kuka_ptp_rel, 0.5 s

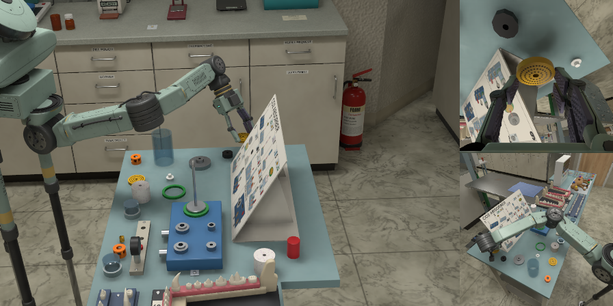R joints 7 107 -92 85 -104 97 -68, 800 278 99, 48 -24 -84, 56 82 9, 54. Torso joints 612. Base. Camera 1231 -1505 1090, -23 83 -50, 97 24 -3

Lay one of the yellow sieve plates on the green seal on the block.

PTP_REL {A1 18.32, A2 4.77, A3 10.02, A4 14.39, A5 5.67, A6 2.65, A7 -2.97}
GRIP(51.4)
